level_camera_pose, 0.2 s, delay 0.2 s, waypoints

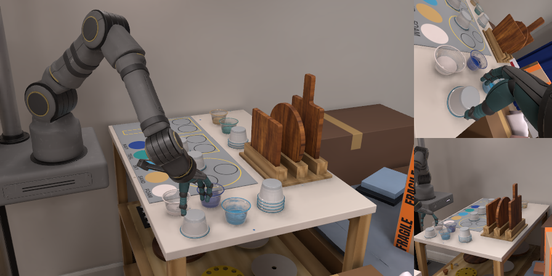R -28 543 893, 2 100 -2, 61 0 79, 68, tips 13 -1 105, 20 79 106, 5 79 105. Base. Camera 616, 0 38 92, 100 0 0
R493636473502600498561500579068t500500500i500500500m500500500 B500500500

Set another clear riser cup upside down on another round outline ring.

R493639473503600498561500579067t500501500 B501501499
